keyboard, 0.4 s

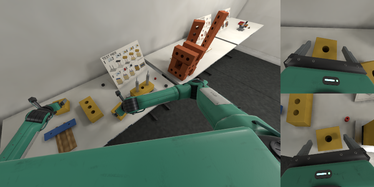R -143 591 310, -47 82 34, 58 0 81, 110. L -618 597 353, -35 56 75, 90 0 43, 110. Base. Camera 686, 0 80 60, 100 0 0

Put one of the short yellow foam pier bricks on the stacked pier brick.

R> a5 f37 w8 l1
